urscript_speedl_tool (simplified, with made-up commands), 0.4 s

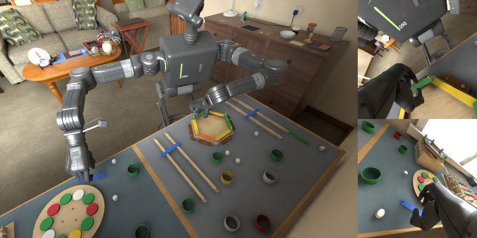R -350 603 321, 0 100 0, 21 0 -98, 12, tips 17 27 106, 17 67 108, 7 43 74, -10 40 66, -21 39 59. L 96 611 644, 0 100 0, 60 0 -80, 6, tips 18 -31 107, 18 -60 108, 6 -44 64, -10 -42 58, -22 -41 52. Base. Camera 637, -2 70 71, 100 3 0

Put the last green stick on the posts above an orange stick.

right: speedl(in_tool([0.000, 0.000, 0.000, 0.00, 0.00, 0.00]), a=5)
right: rq_move(221)
right: set_thumb([0.000, 0.000, 0.000])
right: set_index([0.000, 0.000, 0.000])
right: set_middle([0.000, 0.000, 0.000])
right: set_ring([0.000, 0.000, 0.000])
right: set_little([0.000, 0.000, 0.000])
left: speedl(in_tool([0.000, 0.000, 0.000, 0.00, 0.00, 0.00]), a=5)
left: rq_move(221)
left: set_thumb([-0.003, 0.006, 0.000])
left: set_index([-0.002, -0.014, 0.000])
left: set_middle([0.000, 0.003, 0.021])
left: set_ring([0.000, 0.002, 0.011])
left: set_little([-0.001, 0.000, 0.010])
set_base([0.000, 0.000, 0.000])
